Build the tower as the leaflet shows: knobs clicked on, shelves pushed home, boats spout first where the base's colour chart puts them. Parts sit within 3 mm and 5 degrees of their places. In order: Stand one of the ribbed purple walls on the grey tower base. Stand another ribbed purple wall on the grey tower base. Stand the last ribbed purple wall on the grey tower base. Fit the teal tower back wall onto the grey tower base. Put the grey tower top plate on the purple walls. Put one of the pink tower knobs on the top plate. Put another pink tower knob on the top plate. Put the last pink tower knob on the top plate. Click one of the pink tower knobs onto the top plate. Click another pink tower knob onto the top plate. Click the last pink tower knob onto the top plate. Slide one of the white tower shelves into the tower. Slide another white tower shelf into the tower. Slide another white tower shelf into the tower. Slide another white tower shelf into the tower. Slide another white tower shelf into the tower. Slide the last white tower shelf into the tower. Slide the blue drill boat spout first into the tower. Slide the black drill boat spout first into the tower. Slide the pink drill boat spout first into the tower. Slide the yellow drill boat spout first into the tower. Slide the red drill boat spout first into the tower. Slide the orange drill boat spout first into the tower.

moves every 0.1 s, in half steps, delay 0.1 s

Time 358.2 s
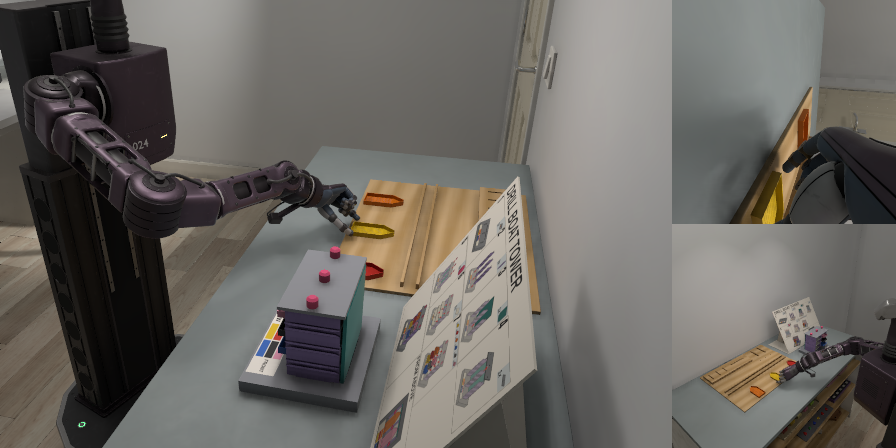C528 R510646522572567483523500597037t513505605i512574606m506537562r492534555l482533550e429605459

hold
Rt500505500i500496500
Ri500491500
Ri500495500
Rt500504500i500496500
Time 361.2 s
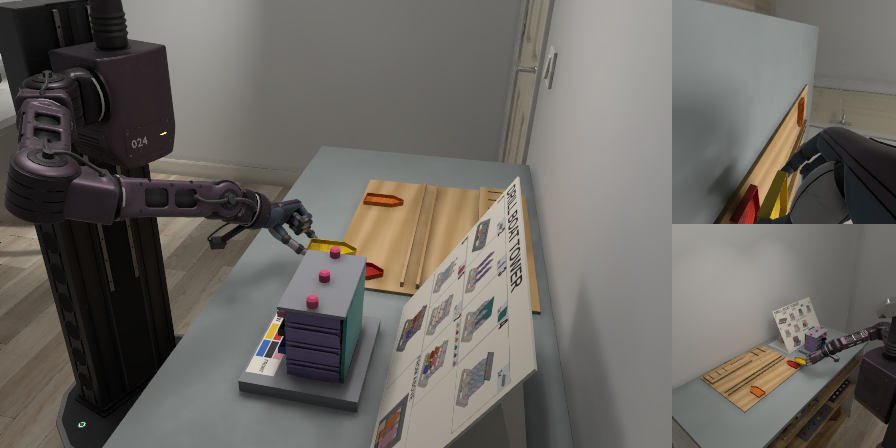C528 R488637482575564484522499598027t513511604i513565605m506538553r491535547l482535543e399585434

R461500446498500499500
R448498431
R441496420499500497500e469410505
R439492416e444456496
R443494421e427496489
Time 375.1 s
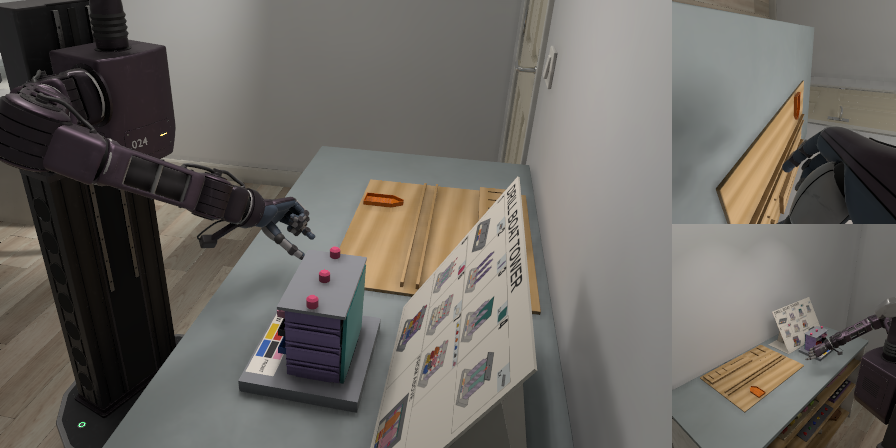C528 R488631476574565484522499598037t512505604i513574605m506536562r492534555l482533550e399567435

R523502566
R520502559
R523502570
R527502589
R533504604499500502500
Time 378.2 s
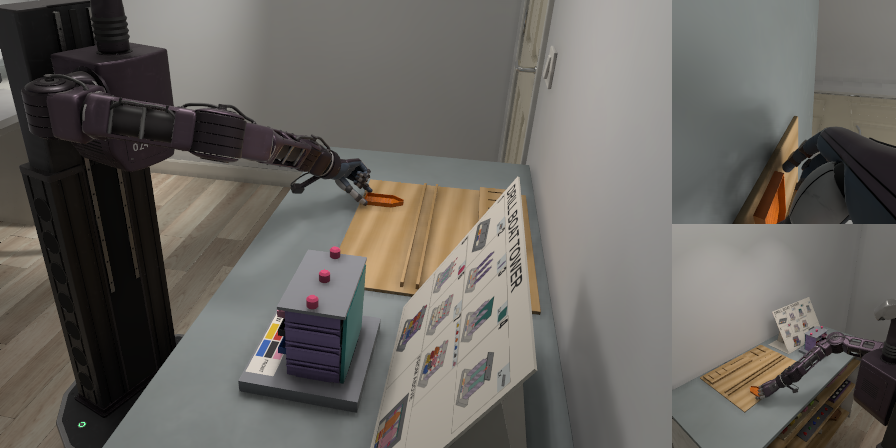C528 R519647559572567483522500597037t512505604i513574605m506536562r492534555l482533550e449588493

hold
R500500500t500506500i500495500
hold
Ri500495500
Rt500504500i500495500
Rt500501500i500498500
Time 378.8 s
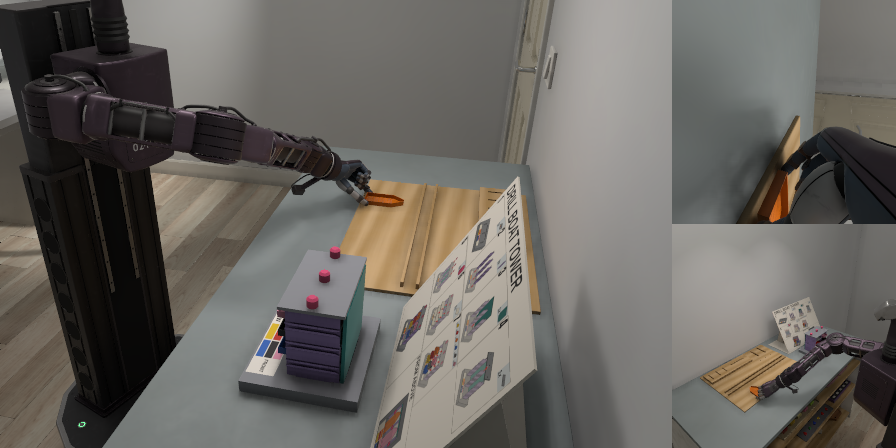C528 R519647559572567483522500597030t512510604i513569605m506536562r492534555l482533550e449589493

Rt501506500i501494500m500500499r500500499l500500499
Rt501511499i501490499m500500497r500500497l501500498
Rt501512499i501489499
Rt501513498i501487498m500500497r500500498l501500498
Rm500500497r500500498l501500498
Rr500500498
Rm500500497r500500498l500500498
hold
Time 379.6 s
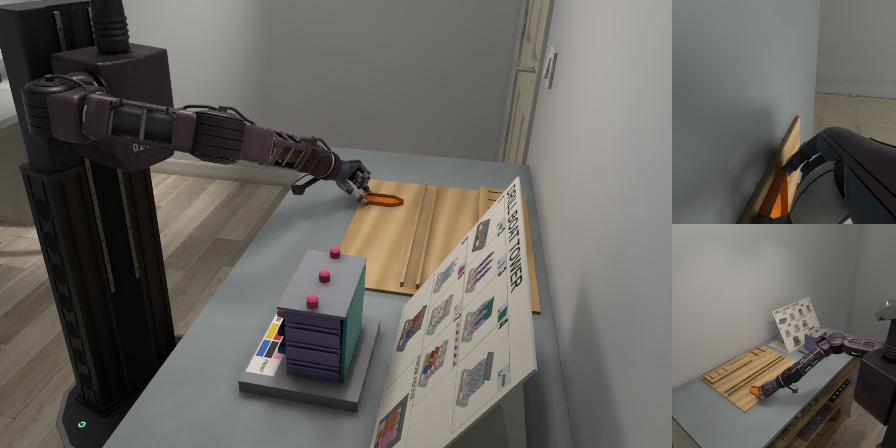C528 R519647559572567483522500597026t513513604i513566605m506537556r492534551l483533546e449589493

Rm500500498r500500498l500500498
hold
Rm500501498r500501498l500501498
hold
R497500501
hold
Rr500501499l500501500
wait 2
R496480495e498492487
R491460485e494488468
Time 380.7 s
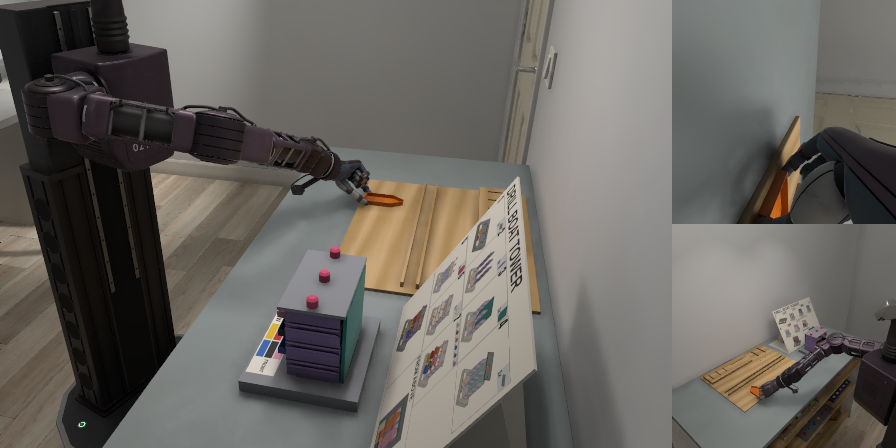C528 R519647559572567483522500597027t512513604i513566605m506538553r492535547l482535543e449589493

R476452462e484492438
R466454437e472502415
R458458418e460510401
R457464413501500498500
R461474422
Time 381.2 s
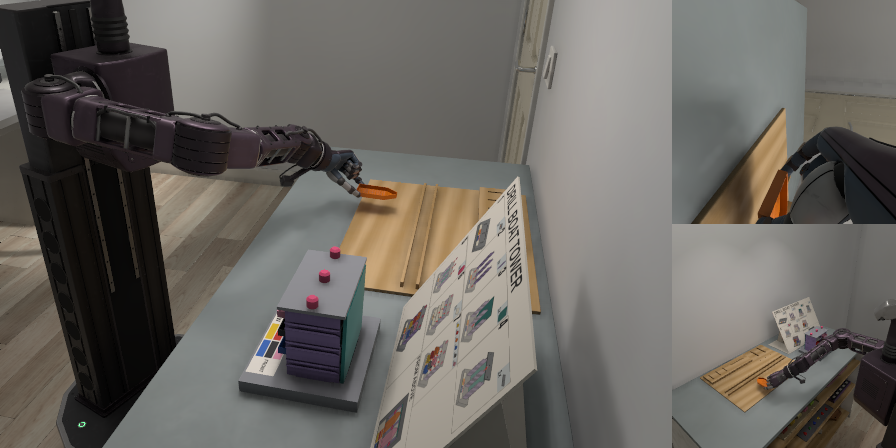C528 R513637547572567483522500597027t513513604i513566605m506538553r492535547l482535543e444588476

R469480436
R474488447
R473488444
R467488428498500499500
R458486411
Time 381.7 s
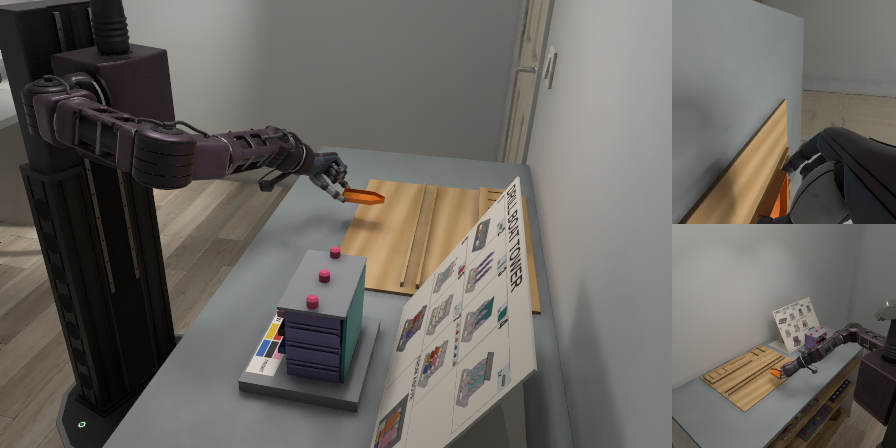C528 R505632529573567484522499598027t513513604i513566605m506538553r492535547l482535543e434585459

R453486404
R453488404500500500500
R458490411
R462492420
R469494439500500500500
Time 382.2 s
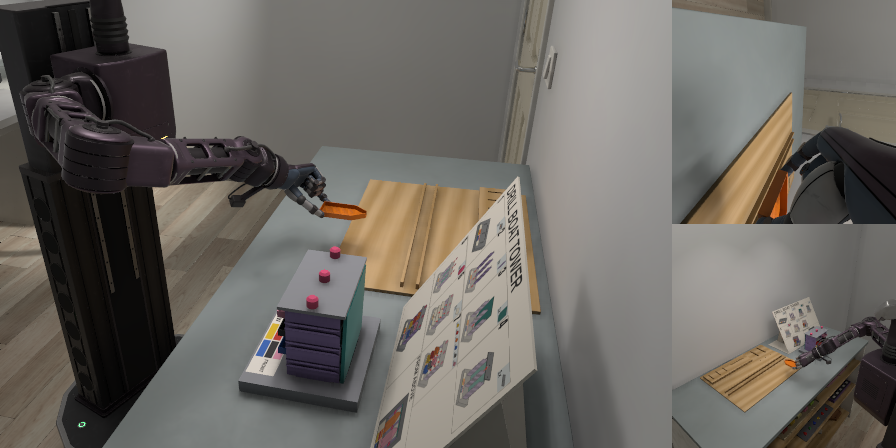C528 R494628504574566484522499598027t513513604i513566605m506538553r492535547l482535543e415578442

R474496451
R469496444498500499500
R462494428
R457492417
R457490420501500498500
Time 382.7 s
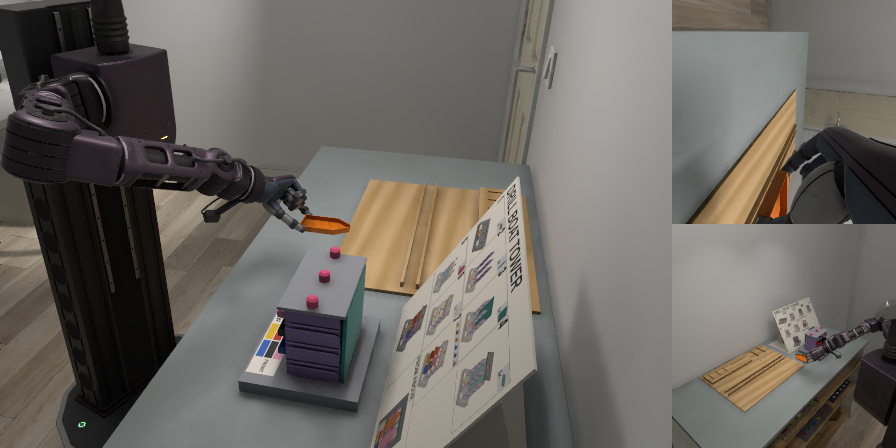C528 R485627487574565484522499598027t513513604i513566605m506538553r492535547l482535543e400571435

R467492435
R474494451
R472494446
R465492434498500499500e453472500
R462488428e440498491
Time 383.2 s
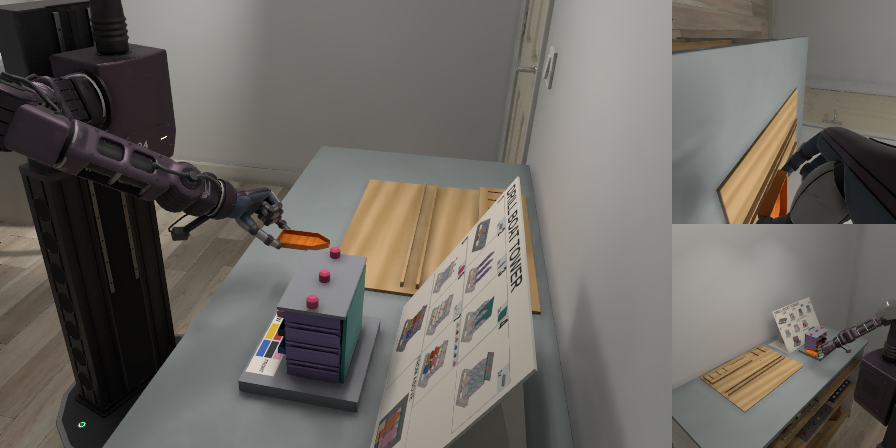C528 R476625470575564484522498598027t513513604i513566605m506538553r492535547l482535543e388558435

R463490430498500499500e435516488
R469492439e449516492
R477492449e458512496
R482488442e464512497
R481486427499500497500e463520496
